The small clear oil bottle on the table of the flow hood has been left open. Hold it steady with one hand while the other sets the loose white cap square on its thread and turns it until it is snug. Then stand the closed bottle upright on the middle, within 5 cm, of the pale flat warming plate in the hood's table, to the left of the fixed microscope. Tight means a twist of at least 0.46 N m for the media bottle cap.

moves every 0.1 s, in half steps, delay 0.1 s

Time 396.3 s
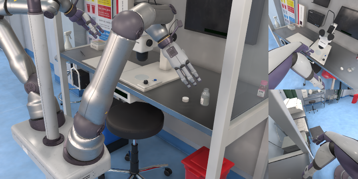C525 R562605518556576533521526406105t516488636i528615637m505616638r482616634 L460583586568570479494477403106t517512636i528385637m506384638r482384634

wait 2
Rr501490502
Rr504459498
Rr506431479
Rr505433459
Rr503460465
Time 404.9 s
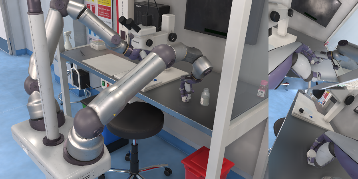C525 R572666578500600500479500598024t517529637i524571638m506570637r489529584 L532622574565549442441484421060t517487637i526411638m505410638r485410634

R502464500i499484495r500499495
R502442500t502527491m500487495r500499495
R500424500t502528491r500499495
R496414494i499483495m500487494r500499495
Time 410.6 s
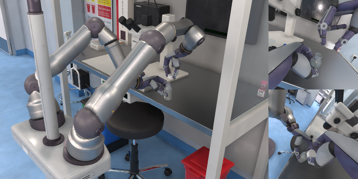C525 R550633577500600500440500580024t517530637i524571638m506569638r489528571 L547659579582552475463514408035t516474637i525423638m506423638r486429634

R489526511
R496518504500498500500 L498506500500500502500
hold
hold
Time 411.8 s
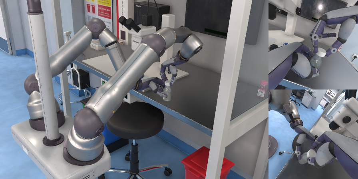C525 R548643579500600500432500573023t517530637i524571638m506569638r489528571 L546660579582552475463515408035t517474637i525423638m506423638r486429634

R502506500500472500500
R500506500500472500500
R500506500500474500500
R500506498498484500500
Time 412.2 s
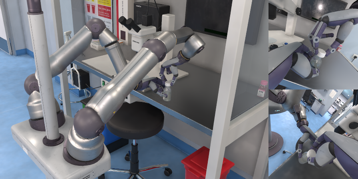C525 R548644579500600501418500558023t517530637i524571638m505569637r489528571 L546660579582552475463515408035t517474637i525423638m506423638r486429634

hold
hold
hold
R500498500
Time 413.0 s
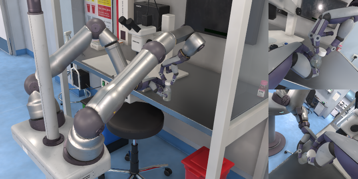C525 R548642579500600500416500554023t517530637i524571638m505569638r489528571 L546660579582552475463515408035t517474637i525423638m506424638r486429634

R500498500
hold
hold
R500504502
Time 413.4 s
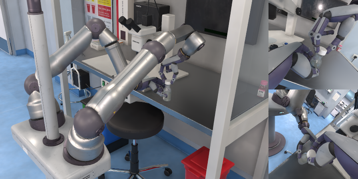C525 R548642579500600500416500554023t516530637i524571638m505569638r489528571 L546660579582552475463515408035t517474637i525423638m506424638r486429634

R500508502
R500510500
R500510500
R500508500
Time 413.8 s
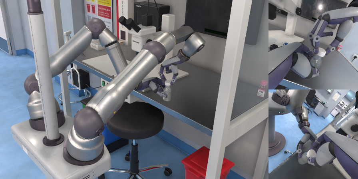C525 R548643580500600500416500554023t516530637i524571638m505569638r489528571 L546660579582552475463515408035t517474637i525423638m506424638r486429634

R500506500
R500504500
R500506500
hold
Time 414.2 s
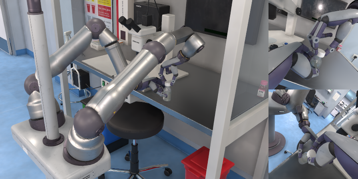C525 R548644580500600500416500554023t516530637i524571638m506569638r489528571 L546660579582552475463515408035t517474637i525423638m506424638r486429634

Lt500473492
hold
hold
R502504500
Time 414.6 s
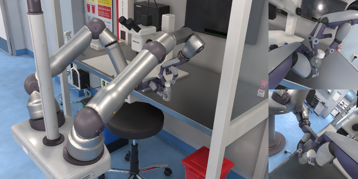C525 R548645580500600500416500554023t516530637i524571638m506569638r489528571 L546660579582552475463515408035t517474637i525423638m505424638r486429634

R500508500
R500510500
R500508500500506500500
R500506500500536500500
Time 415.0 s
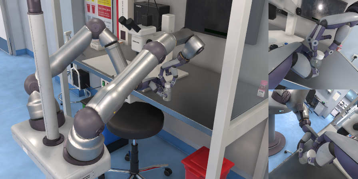C525 R548646580500600500416500554023t516530637i524571638m505569637r489528571 L546660579582552475463515408035t517474637i525423638m505423638r486429634

R502504500500570500500
R502504500498590500500 L500506498
R500504500498598498500
R500504500500590498500
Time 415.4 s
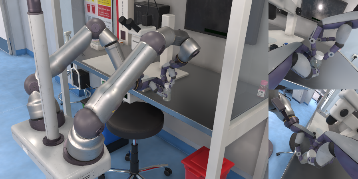C525 R548647580499600499455500589023t516529637i524570638m505569637r489528571 L546660579582552475463515408035t517474637i525423638m505423638r486429634

R500504498500570498500
R502504498498556498500t503529490
R502504498498554498500
R502504498498548498500 L500506500
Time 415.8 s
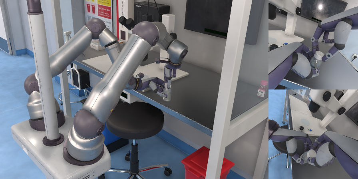C525 R548646580499600500505500600023t516530637i524571638m506569637r489528571 L546660579581552475463515408035t517474637i525423638m505423638r486429634

R502504498498538498500
R504504498498532498500
R504504498498530498500
R502504500498530498500
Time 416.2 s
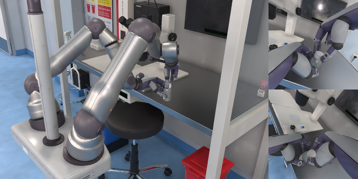C525 R548646580499600500533500595023t517529637i524571638m505569637r489528571 L546660579581552475463515408035t517474637i525423638m505423638r486429634

R502504500500530498500
R502504498500530498500
R504504498500542498500
R504502500498562498500
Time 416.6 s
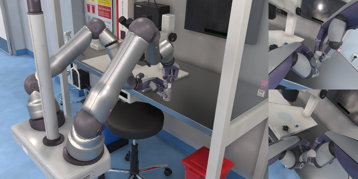C525 R548647580500600500553500585023t517529637i524571638m506569637r489528571 L546660579581552475463515408035t517474637i525423638m506424638r486429634

R504502500498572498500
R504502500500586498500
R502502500500598498500
R502500500498604498500
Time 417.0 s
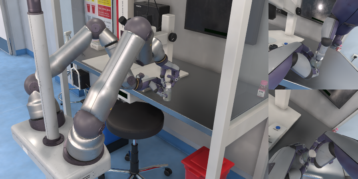C525 R548647580499600501591500542024t517529637i524570638m505569637r489528571 L546660579581552475463515408035t517474637i525423638m506423638r486429634

R502500500496604498500
R498500500496608498500
R498500500496604498500
R498500500496570500500
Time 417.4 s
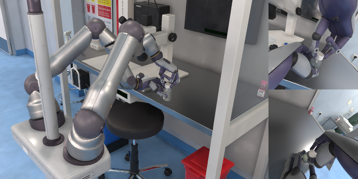C525 R548647580500600502594501466024t516529637i524570638m505569637r489528571 L546660579581552475463514408035t517474637i525423638m506423638r486429634

R498500500496528500500
R498500500
hold
Rt503525492i499486495m500489495
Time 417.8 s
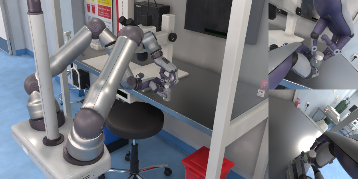C525 R548647580500600500585500447023t516529637i524570638m506569637r489528571 L546660579581552475463515408035t517474637i525423638m506423638r486429634

Rt501510498i500494498m500496498
Rt500499500i500501500m500501500
Rt500499500i500501500m500501500
Rt500498500i500501500m500501500
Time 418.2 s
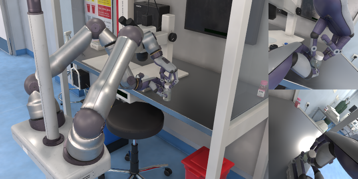C525 R548647580500600500585500447026t516528637i524571638m505570638r489528571 L546660579581552475463515408035t517474637i525423638m505423638r486429634

Rt500498500i500502500m500502500
Rt500496500i500504500m500504500r500500501
Rt500495500i501509500m500508500r500501509
Rt500497500i501506500r500501512 Lt499473492
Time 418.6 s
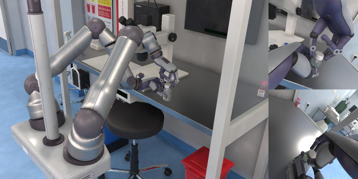C525 R548647580500600500585500447033t516524637i525575638m505574638r489528572 L546660579581552475463515408035t517474637i525423638m505423638r486429634

Rr500501511
Rt501501500r500502508
Rr500502505
Rr500502504
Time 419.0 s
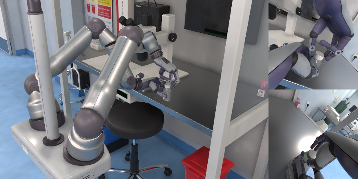C525 R548647580500600500585500447040t516523637i525580638m506580638r489530585 L546660579582552475463514408035t517474637i525423638m505423638r486429634

hold
Rr500500501
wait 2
R502500500500458500500
R504500500502414500500
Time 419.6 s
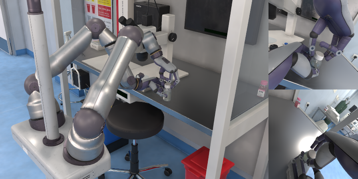C525 R548647580500600500586500450040t517523637i525580638m505580638r489531588 L546660579582552475463514408035t517474637i525423638m505423638r486429634

R502500498502396502500
R500500500500394502500
R500500500502396502500
R500500500502396502500
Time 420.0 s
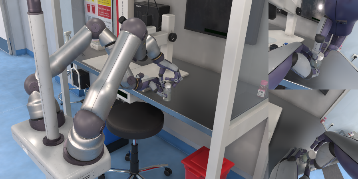C525 R548647580500600499597500524040t517523637i525580638m506580638r489531588 L546660579581552475463514408035t516474637i525423638m505423638r486429634

R498500500502410502500
R500500498502424502500
R500500498502434502500
R500500498502446502500
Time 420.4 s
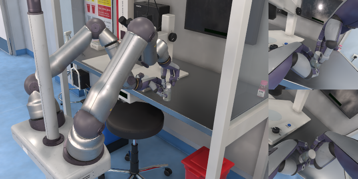C525 R548647579500600499564500577040t517523637i525580638m505580638r489531588 L546660579581552475463514408035t516474637i525423638m506423638r486429634

R500500500502458502500
R502500500500468502500
R500502500500470500500
R498502500498470500500
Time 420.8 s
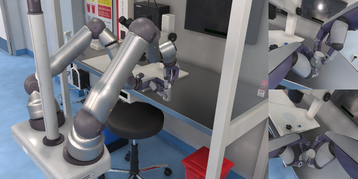C525 R548647579500600500541500591040t517523637i525580638m506580638r489531588 L546660579581552475463514408035t516474637i525423638m505423638r486429634

R498500500498470502500
R494500502500470502500
R496500502500480500500
R498500502500492500500i500500499
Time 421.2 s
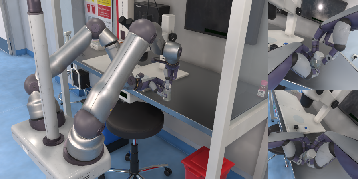C525 R548647580500600500518500598040t517523637i525580638m505580638r489531588 L546660579582552475463514408035t516474637i525423638m505423638r486429634

hold
hold
R500504498t500503500i500498500m500497500
R498506498t500509500i499492501m500492500
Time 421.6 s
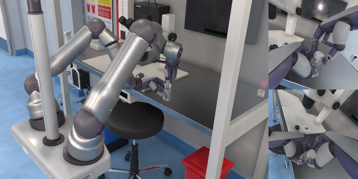C525 R548647580500600500516500599039t517523637i525580637m506580638r489531588 L546660579582552475463514408035t516474637i525423638m505423638r486429634

Rt500512500i499490501m500488500
R500504500t500512500i499489500m500488500
Rt500505498i500497499m500499499
R500504498t501516494i499493497m500495496r500499496
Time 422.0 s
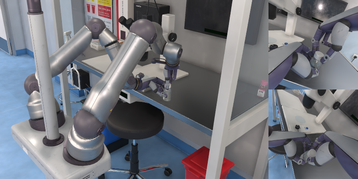C525 R548647580500600500517500599026t517529638i524572639m506571639r489531588 L546660579581552475463514408035t516474637i525423638m506423638r486429634

Rt502527490i499488495m500490494r500498495
R500502498500502500500t502529490i499485495m500487494r500499495
R502502498500512500500r500499495
R504502498498522500500r500499495
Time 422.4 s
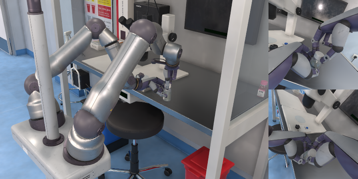C525 R548648579500600500518500598024t517532636i524573638m505572637r489529583 L546660579581552475463514408035t516474637i525423638m505423638r486429634

R506502498498528498500r500499495
R504502500500530498500r500499495
R500502500500528500500m500487495r500499495
R502500500500528500500r500499495
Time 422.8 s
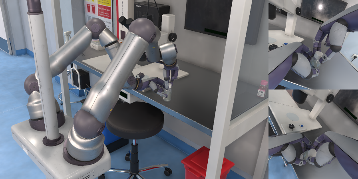C525 R548648579500600500537500593024t517531637i524573638m506571637r489528576 L546660579581552475463514408035t516474637i525423638m506423638r486429634

R504500500500528498500
R502500500500532498500r500500497
R502500500500554498500
R504500500500574498500
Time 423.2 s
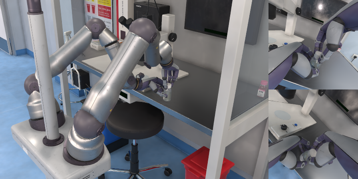C525 R547648579500600499558501581024t517531637i524572638m506571637r489527572 L546660579581552475463514408035t516474637i525423638m505423638r486429634

R504500500500590498500 Lt501474493i499520494
R502500500500600498500
R500498500500606498500
R500498500498610498500
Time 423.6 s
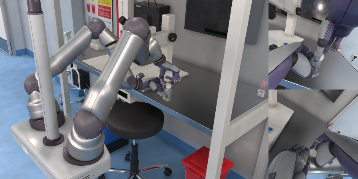C525 R548648579499600500594501535024t517531637i524572638m506571637r489527571 L546660579581552475463515408035t517474637i525423638m506423638r486429634

R500500498496586498500
R498500498496542498500t508528490m500486494r500501499
Rt511528490
Rt513528490m500485493
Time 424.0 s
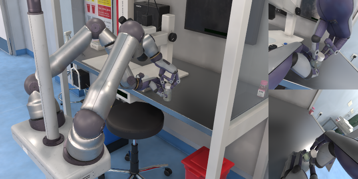C525 R548648579500600501597500477023t509531636i524570637m505573638r489527571 L546660578581553475462515409034t515474637i525423638m505424638r486429634

hold
R500500498500510500500
R500500498500530500500t514529490
R498500500500532502500
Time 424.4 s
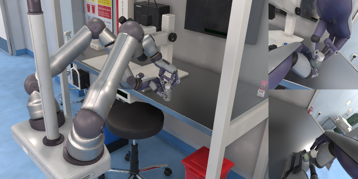C525 R548648579501600500596500471023t510531636i524570637m506572638r489528570 L546660578581553474462515409034t515474637i525423638m506424638r486429634

R498500500498518502500
Lt504474492
Rt516529490
hold
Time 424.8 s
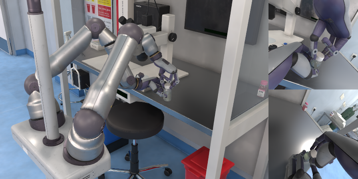C525 R548648579500600500592500461023t510531636i524570637m506572638r489528570 L546660578581553474461515409034t514474636i525423638m505424638r486429634

R500500498500512500500
R500500498500528500500t517530489
R500500500500530502500
R500500500500518502500
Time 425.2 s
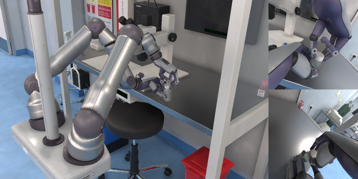C525 R548648579500600500587500451024t511531636i524570637m505572638r489528570 L546660578581553474461515409034t514474636i525423638m505424638r486429634

Lt506474493m500510496
Rt519530489
hold
R500500498500508500500
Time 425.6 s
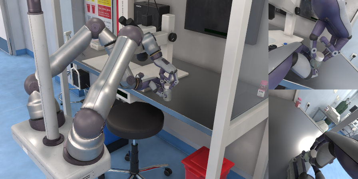C525 R548648579500600500585500448024t511531636i524570637m506572638r489528570 L546660578581553474461514409034t514474636i525423638m505423638r486429634

R502500498500516500500
R502500500500516500500
R500500500500510502500 Lt507474493
hold
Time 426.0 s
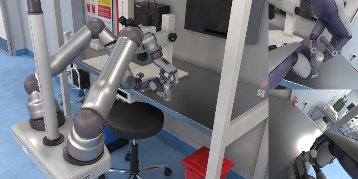C525 R548648579500600500582500442024t511531636i524570637m506572638r489528570 L546660578581553474461514409034t514474636i525423638m506423638r486429634

hold
Rt513524493i499491498m500489496
Rt506508498i500497499m500496498
Rt500499500i500501500m500501500 Lt508474493i498521493
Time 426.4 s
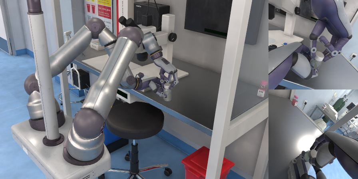C525 R548648579500600500582500442024t511530636i524570637m505572638r489528570 L546660578581553474461514409034t514474636i525423638m505424638r486429634

Rt501499500i500502500m500501500
Rt502499500i500503500m500501500
Rt501499500i500502500m500502500
Rt502494500i500505500m500506500r500500503 Lt502472492i499519494m500506498
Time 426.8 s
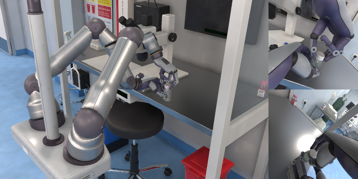C525 R548648579500600500581500441029t511528636i524573637m505574638r489528570 L546661579581553475462514409034t520475637i525424638m506426636r486429634

R500500500t503494500i501508500r500501509
Rt504496500r500501512
Ri500502500r500502511 Lt500472492
R500498500t502501500r500502508
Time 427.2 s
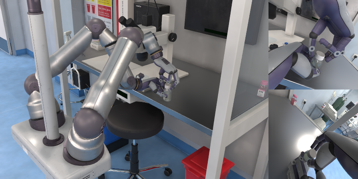C525 R548648579500600500580500441041t514522637i525581637m506580638r489529581 L546661579581553475463514408034t520475637i525424638m505426636r486429634

R500486500500494500500t502501500r500501505
R500470500500486500500r500501503
R500452498500478498500
R500442496500472496500r500500501
